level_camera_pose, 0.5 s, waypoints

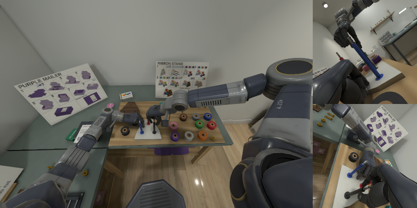R -13 505 326, 1 100 0, -92 1 39, 7, tips 15 31 125, 15 63 125, 7 43 70, -10 41 61, -22 40 55. L -94 616 366, 65 76 -7, -75 65 9, 0, tips 21 -44 80, 17 -52 126, 6 -44 75, -10 -40 66, -23 -38 59. Base. Camera 643, 0 73 68, 100 0 0
R497626331501600500408501539007t500500500i500500500m500500500r500500500l500500500 L477654342565576493425565509000t500500500i500500500m500500500r500500500l500500500 B500500500

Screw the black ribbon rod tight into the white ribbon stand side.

R497626332501600500402501480007m500500504r500500503l501500502 L477657341564577493424564509000i500504498
